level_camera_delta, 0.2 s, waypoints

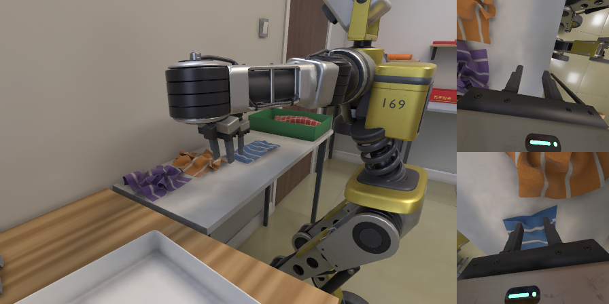R 29 373 1013, 6 99 8, -79 0 61, 41. L -11 290 732, 15 97 19, 79 0 -61, 40. Base. Camera 413, 0 35 94, 100 -1 0

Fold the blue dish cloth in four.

R501507499500500500505 L500500500 B500500500
